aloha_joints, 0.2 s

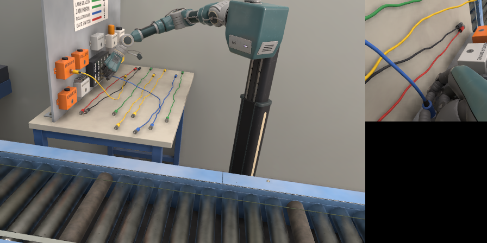R joints -19 77 -1 81 98 -34 -87, 453 -574 911, 30 -48 -83, 60 77 -23, 2, tips 18 35 105, 19 58 107, 6 45 62, -10 44 56, -22 42 51. Torso joints 804. Base. Camera 1139 989 1486, -56 -71 -43, -81 58 9
[-0.333, 1.349, -0.011, 1.417, 1.710, -0.595, -1.519, 0.02, 0.018, 0.035, 0.105, 0.019, 0.058, 0.107, 0.006, 0.045, 0.062, -0.010, 0.044, 0.056, -0.022, 0.042, 0.051, 0.804, 0.000, 0.000, 0.000]

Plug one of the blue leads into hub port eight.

[-0.325, 1.348, -0.015, 1.413, 1.709, -0.597, -1.520, 0.00, 0.021, 0.061, 0.089, 0.024, 0.033, 0.086, 0.006, 0.045, 0.063, -0.011, 0.044, 0.055, -0.022, 0.042, 0.051, 0.804, 0.000, 0.000, 0.000]
